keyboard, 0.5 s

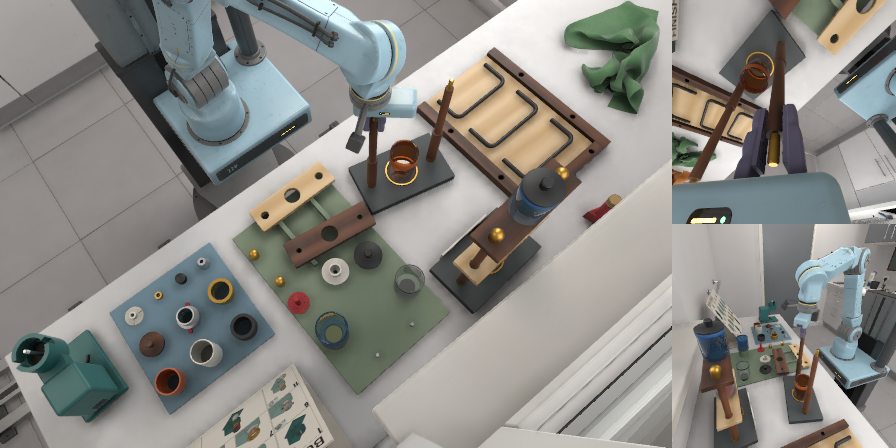R 21 777 486, 0 100 0, -100 0 7, 15. Base. Camera 1055, -5 93 35, 100 5 0

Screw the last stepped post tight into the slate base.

> d4 w5 e55 x15
